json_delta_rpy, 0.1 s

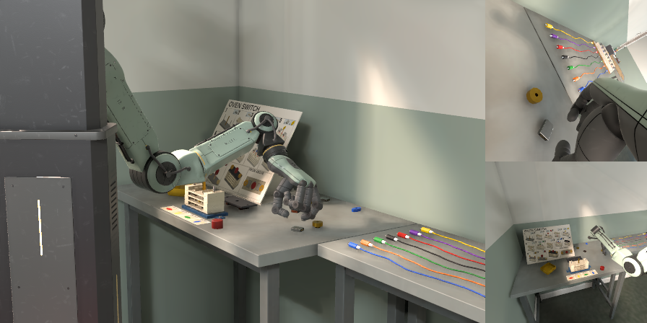R 334 -480 33, -27 13 -96, -52 -85 3, 21, tips 22 28 129, 23 84 130, 8 52 89, -14 48 80. Base. Camera -1562 -491 545, 98 7 -19, 7 -100 0

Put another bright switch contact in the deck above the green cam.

{"arm": {"position": {"x": 3.7, "y": -2.0, "z": -4.6}, "grip": 0.19}}
